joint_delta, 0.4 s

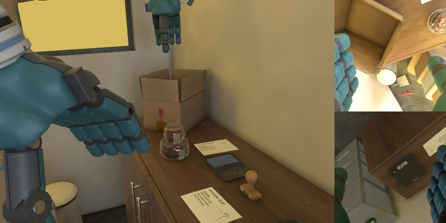R joints 41 18 79 38 -105 -81, 639 -192 279, 17 32 -93, -15 94 29, 148, tips 0 -89 181, 43 84 184, 14 84 184, -14 84 184, -43 84 184. L joints 2 97 102 -89 93 -57, 386 586 409, -1 12 -99, 36 -93 -11, 128, tips 0 79 181, 43 -75 184, 14 -75 184, -14 -75 184, -43 -75 184. Torso joints 682. Camera 866 -414 472, -42 85 -31, 90 43 -4

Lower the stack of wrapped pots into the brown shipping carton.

R320483625661718474494t500506501i500497500m500497500r500497500l500497500 L414503501427424758488t500489501i500504500m500504500r500504500l500504500
